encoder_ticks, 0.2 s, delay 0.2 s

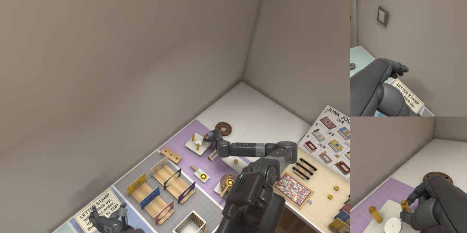R joints -30 58 3 111 -6 -61 144, 362 -537 872, 66 -1 -75, 2 -100 2, 2, tips 15 35 125, 16 59 125, 7 45 63, -10 43 56, -22 42 51. L joints 41 35 -17 134 35 -95 103, 469 159 1199, 46 -69 -55, -79 -60 9, 96, tips 15 12 123, 21 -106 124, 4 -106 125, -13 -107 122, -28 -104 102. Torso joints 379. Base. Camera 40 435 2336, 30 -55 -78, -87 -49 1
1705,2705,2079,3315,1978,1350,3684,2,15,35,125,16,59,125,7,45,63,-10,43,56,-22,42,51,2513,2442,1857,3573,2442,962,3220,96,15,12,123,21,-106,124,4,-106,125,-13,-107,122,-28,-104,102,379,0,0,2048

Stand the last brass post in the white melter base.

1701,2694,2088,3310,1980,1365,3694,0,17,48,121,17,46,121,7,45,63,-10,43,56,-21,41,52,2513,2442,1857,3573,2442,962,3220,96,15,12,123,21,-106,124,4,-106,125,-13,-107,122,-28,-104,102,379,0,0,2048
